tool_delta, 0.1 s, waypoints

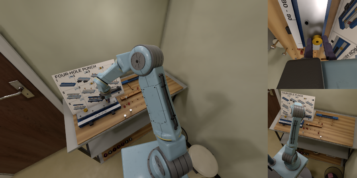R -187 556 433, -1 100 0, -69 0 73, 25. Head -12 45. Camera 641, 0 71 71, 100 0 0

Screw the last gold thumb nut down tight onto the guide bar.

R505501501501500556475 E504501
